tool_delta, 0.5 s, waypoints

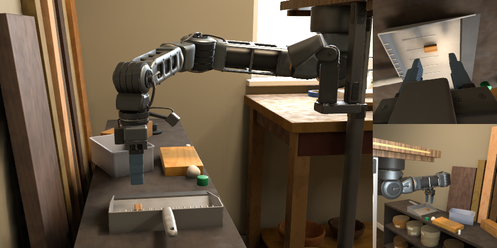R -116 329 932, 1 100 1, -16 -1 99, 52. Camera 422, 0 22 98, 100 0 0

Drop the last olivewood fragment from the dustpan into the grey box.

R499488512500500503500
